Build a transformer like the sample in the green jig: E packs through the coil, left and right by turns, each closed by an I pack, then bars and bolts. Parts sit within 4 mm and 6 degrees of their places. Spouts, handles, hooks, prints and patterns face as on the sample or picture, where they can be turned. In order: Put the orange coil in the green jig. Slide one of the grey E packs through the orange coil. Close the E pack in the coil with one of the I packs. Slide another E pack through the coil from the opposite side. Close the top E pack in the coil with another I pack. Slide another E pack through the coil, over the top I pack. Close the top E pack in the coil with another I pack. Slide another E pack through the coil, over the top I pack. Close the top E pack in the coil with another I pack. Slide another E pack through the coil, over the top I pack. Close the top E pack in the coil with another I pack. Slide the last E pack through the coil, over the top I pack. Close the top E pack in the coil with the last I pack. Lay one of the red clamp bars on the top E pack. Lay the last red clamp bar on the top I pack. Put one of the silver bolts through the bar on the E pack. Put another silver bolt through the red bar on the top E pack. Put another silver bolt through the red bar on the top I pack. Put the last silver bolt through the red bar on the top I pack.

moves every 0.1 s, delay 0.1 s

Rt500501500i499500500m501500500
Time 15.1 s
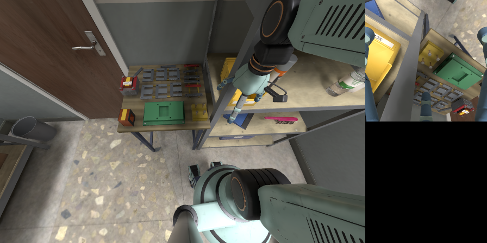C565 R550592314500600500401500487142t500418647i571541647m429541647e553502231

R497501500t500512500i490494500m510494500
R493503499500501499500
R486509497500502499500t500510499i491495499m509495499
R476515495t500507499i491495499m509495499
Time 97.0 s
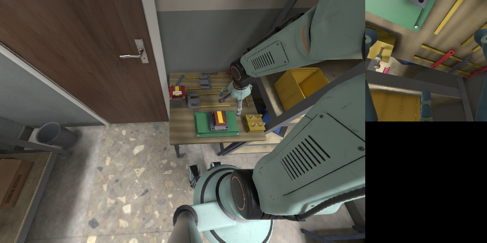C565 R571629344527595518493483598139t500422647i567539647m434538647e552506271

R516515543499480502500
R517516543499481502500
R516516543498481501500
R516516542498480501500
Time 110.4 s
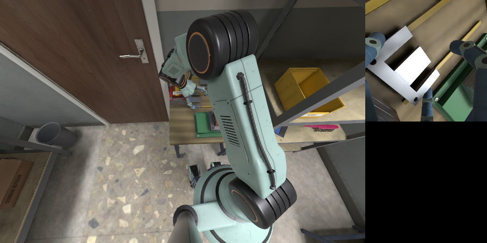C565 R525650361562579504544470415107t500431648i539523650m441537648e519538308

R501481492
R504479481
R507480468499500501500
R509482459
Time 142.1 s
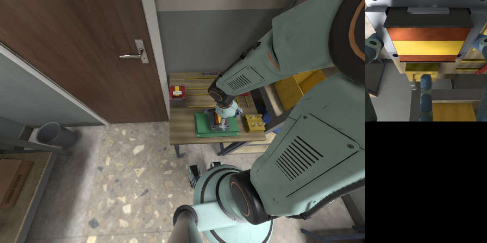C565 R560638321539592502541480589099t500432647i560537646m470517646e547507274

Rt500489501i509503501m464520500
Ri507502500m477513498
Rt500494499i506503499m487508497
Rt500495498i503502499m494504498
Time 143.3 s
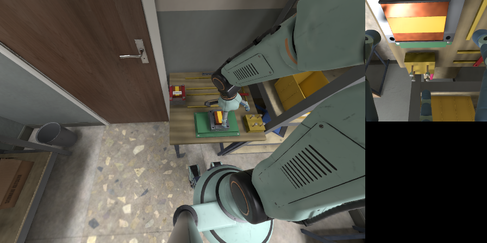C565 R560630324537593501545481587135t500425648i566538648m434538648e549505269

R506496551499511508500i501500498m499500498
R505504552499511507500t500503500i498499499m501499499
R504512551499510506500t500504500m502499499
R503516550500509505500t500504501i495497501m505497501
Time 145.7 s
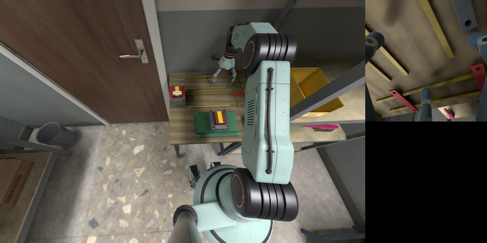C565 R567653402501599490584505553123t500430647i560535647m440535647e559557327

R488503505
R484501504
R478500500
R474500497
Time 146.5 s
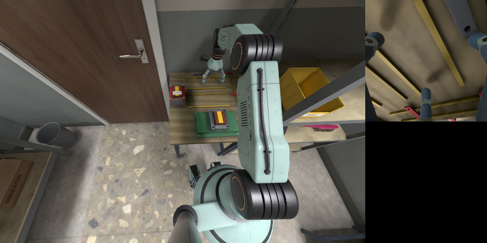C565 R550655401501600490584504554123t500430647i560535647m440535647e551558328

R473500496
R474500495
R477500496
R482500497
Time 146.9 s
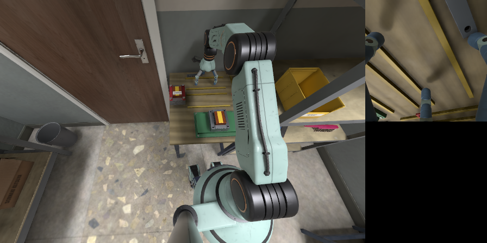C565 R538655400501600490584504553123t500430647i560535647m440535647e545556327

R490500498
hold
hold
hold
R496500502
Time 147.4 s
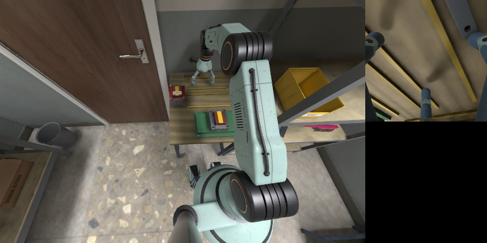C565 R534655399501600490584504554123t500430647i560535647m440535647e543556326

R491500504
R488501505
R486501505
R486500504
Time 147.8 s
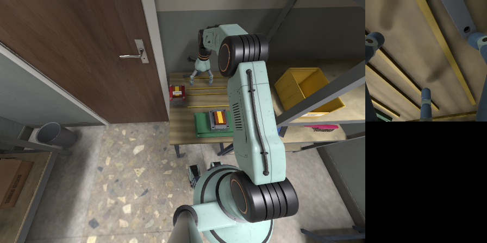C565 R531655400501600490584504553123t500430647i560535647m440535647e541558327

R485500504
R483500501
R481500497
R480500493
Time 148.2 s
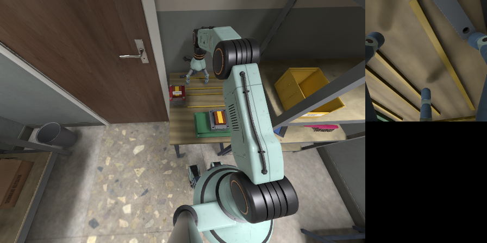C565 R525655402501600490584504553123t500430647i560535647m440535647e538561328

R477500490
R476500490
R477500490
R481500492
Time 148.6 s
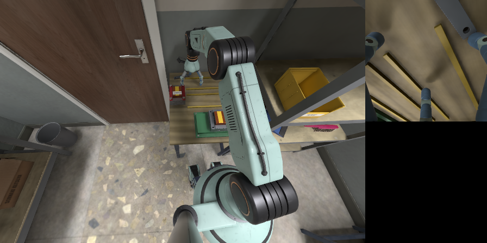C565 R516655399501600490584504553123t500430647i560535647m440535647e533559326

R486499493
R493493497
R499487500
R502484501
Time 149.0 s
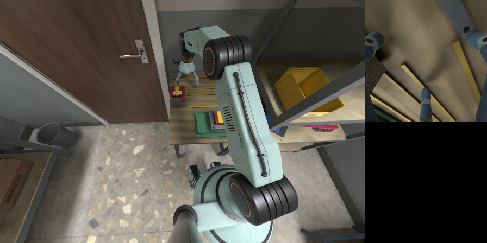C565 R509654395501600490584504553123t500430647i560535647m440535647e531557324

R503485501
R502490501
hold
R500500500
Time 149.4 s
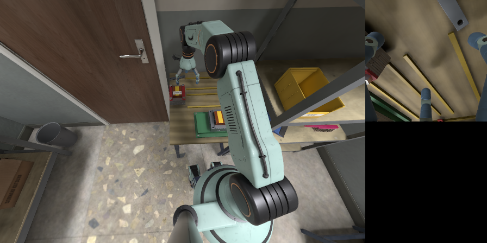C565 R510648396501600490584504554123t500430647i560535647m440535647e531554323

hold
R500500500500499500500t500508500i496497500m504498500
R500500500500497500500t500514500i491494500m509495500
R499499500500495500500i491494500m509495500
R497499502501491500500i491494500m509495500
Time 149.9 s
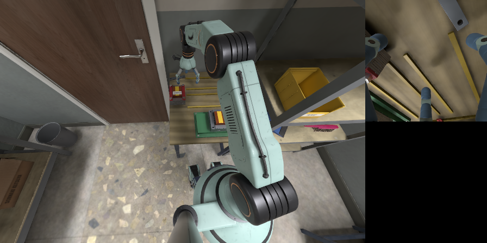C565 R510648396501600490583504555113t500438647i556533647m443533647e531554323

R495499504501487500500i490495500m509495500
R492499505501485500500t500502500i490495500m510495500
R490499507502483500500t500505500i490494500m510495500
R489500508502482500500t500507500i490494495m510494496
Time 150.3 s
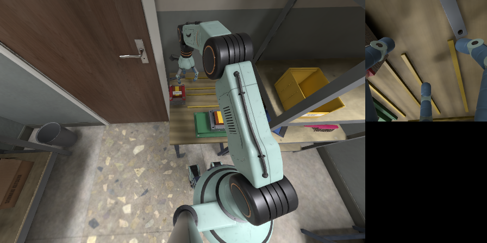C565 R508647397503600492572504569090t500444647i544526647m455526647e530556324

R489501508502482500500t500508500i490494491m510494492
R489501508502483500500t500510498i489494487m511493488
R490501508502483501500t500512492i491495490m510494489
R492500508502482501500t500512489i497498494m503498494
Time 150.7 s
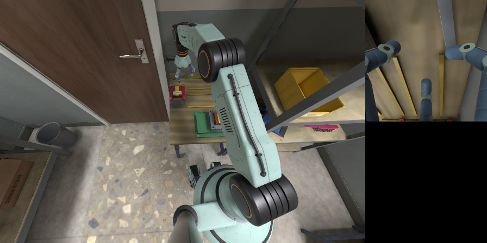C565 R503647401504600496552502586063t500454646i531518638m468518639e527560324

R493500507502482501500t500511488i497498498m503498497
R493500506501483501500t500507496i498499499
R494500505501483501500t500502502i494497498m506497497
R494500505502482501500t500497502i499500500m501500500
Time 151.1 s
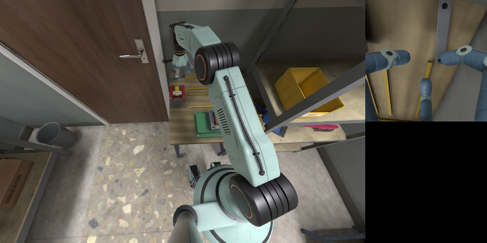C565 R499647404504600499527500596045t500469634i526515632m474515633e525563325

R494500506502482501500t500502497
R493500506501483501500t500502497i499499500m502499500
R492500506501483501500t500505496i494496497m507496497
R491500507501484501500t500501498i501500500m499500500
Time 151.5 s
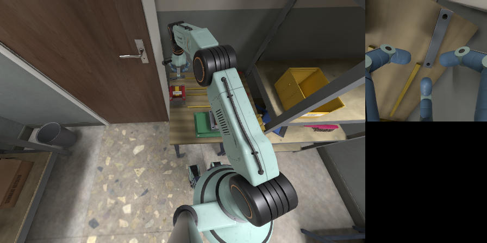C565 R497647407502600501501499600042t500470634i524514632m476514632e524565326

R492499507501485502500
R494500505501489501500t500499500
R496500504501494501500
R497501502500497500500i501501501
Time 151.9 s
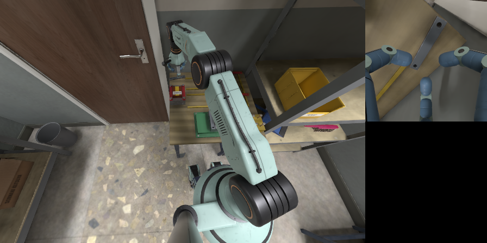C565 R494647409500600503481497598040t500471632i524514632m476514632e523569327

R499500501500499500500
R500500500
hold
R501501500
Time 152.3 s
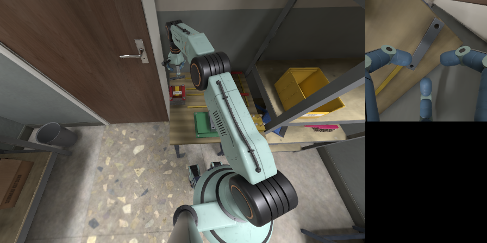C565 R493647410500600503477497597042t500471632i525515633m475514632e523571327

R500505500
R500511500
R501519500
R501524500
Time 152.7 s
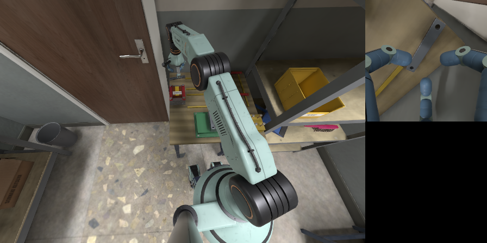C565 R493650410500600503477497597042t500471632i525515633m475514632e523572327

R501523500
R500517500
R500511500
R500508500
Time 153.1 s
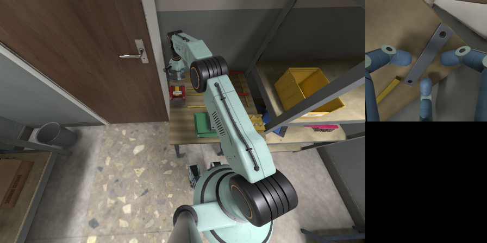C565 R493659410500600503477497597042t500471632i525515633m475514632e523576328

R500505500
hold
Rt500505501i496497500m504498501
hold
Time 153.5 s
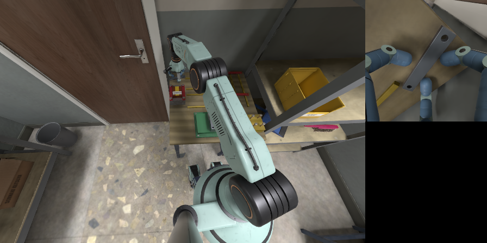C565 R493661410500600503477497597042t500471632i525515633m475514632e522577329

Rt500505501i496497500m504498500
Ri495497500m505497500
Rt500503500
Ri495498500m504497500
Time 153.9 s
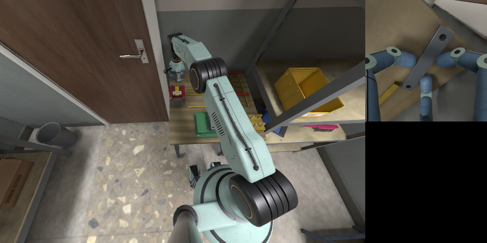C565 R493661410500600503477497597030t500476632i519511633m480511633e522577329

Rt500503501i495498500m505497500
Rt500498501i495497500
Ri500499500m505497500
Rt500500499i499499499m501499499
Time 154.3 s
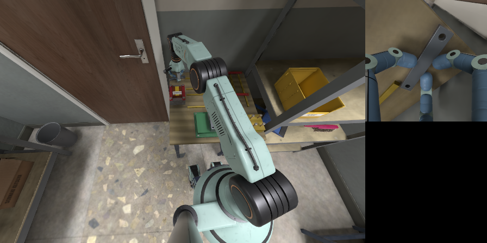C565 R493661410500600503477497597023t500477633i515509633m485509633e522577329

Rt500504499i497498498m502498498
Rt500505498i495497497m503498497
Rt500504499m503497498
Rt500504499
Ri498496499
hold
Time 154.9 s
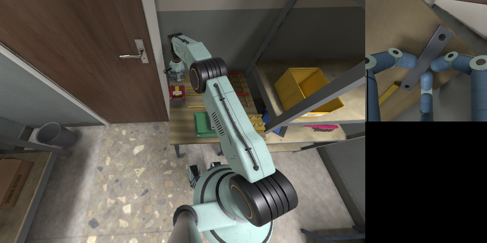C565 R493661410500600503477497597019t500478632i512509632m487509632e522577329

hold
R500497500
R500494500
R500491500
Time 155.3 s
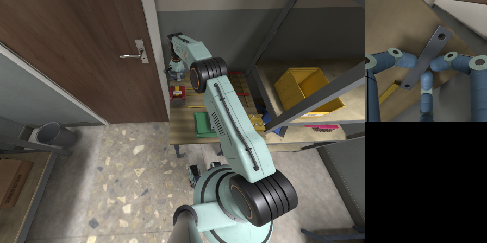C565 R493660410500600503477497597018t500478633i511508632m488508632e523576328

R500490500500501500500i498497498m502498498
R501490500500502500500
R502491499500503500500
R505491496500507500500
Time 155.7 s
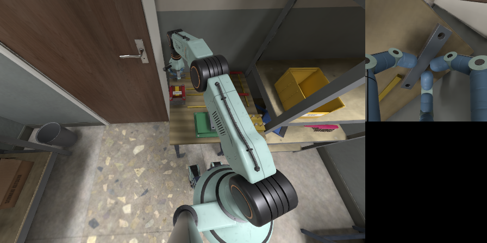C565 R494656410500600503479497598018t500478633i511508632m488508631e523574328

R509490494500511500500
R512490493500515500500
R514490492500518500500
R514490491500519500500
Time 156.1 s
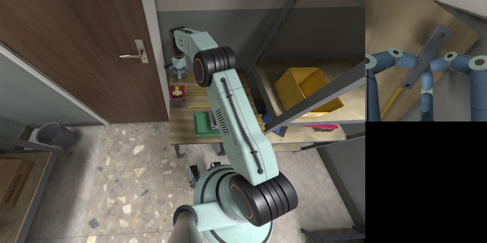C565 R498652407500600504497496600018t500478633i511508632m488509631e525566326

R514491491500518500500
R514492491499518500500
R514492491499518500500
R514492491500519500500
